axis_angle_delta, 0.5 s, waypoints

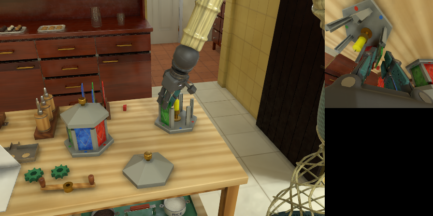R 699 -198 127, 29 -31 -90, 72 69 -1, 24. Camera 682 757 641, 3 -87 -50, -100 -3 0

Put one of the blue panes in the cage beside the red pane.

position: 3.3 -0.8 7.2; rotation: -0.03 0.03 -1.00 6.4
